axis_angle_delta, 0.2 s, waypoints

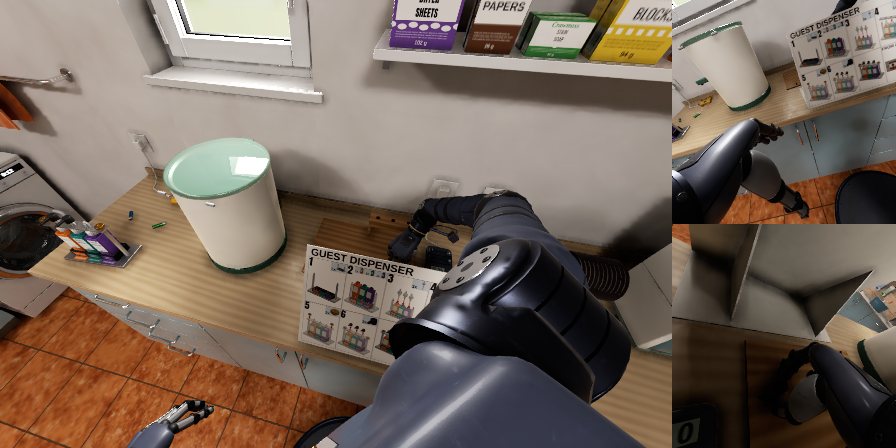R 309 -559 29, 0 0 -100, 6 100 0, 35, tips 15 22 124, 24 71 125, 7 71 125, -10 40 66, -21 39 59. L 304 120 145, -18 -29 -94, -66 74 -10, 96, tips 15 12 123, 21 -106 124, 4 -106 125, -13 -107 122, -28 -104 102. Base. Head -44 47. Camera 108 -56 776, 49 -47 -73, -69 -72 0

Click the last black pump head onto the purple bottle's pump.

right position: 0.0 0.0 -0.4; rotation: -1.00 0.08 0.04 0.1; gripper: 3.5; thumb: 0.0 0.0 0.0; index: 0.0 0.0 0.0; middle: 0.0 0.1 0.0; ring: 0.0 -0.1 0.0; little: 0.0 0.0 0.0
left position: -0.1 0.0 0.0
base: 0.0 0.0 0.0
head: 0.3 0.0
